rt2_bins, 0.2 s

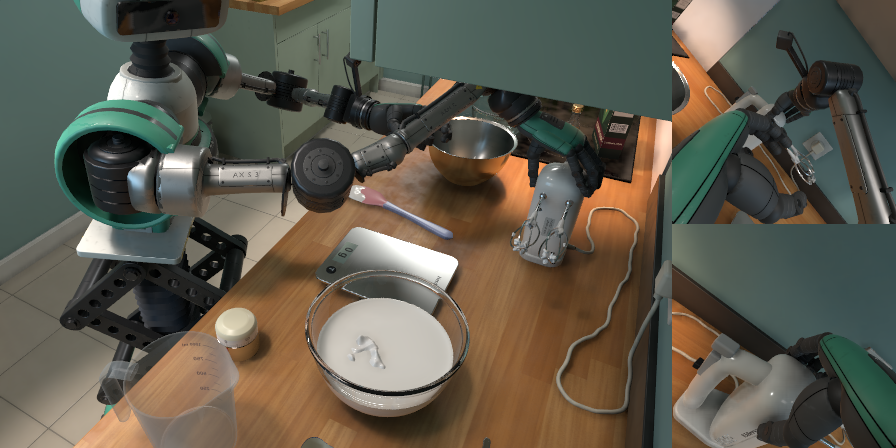R 756 -147 156, 18 -12 -98, 84 -50 21, 74, tips 16 5 125, 22 94 125, 4 95 125, -13 93 122, -28 90 109. L 529 -77 214, 22 -98 0, -98 -22 0, 52, tips 15 -13 124, 24 -80 126, 7 -80 126, -10 -40 66, -21 -39 60. Base. Camera 341 -878 632, 3 80 -61, 100 -4 0

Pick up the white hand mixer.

0 128 128 135 128 128 128 97 128 128 128 128 128 128 128 128 128 128 128 128 128 128 128 128 128 128 128 128 128 117 128 128 128 128 128 128 128 128 128 128 128 128 128 128 128 128 128 128
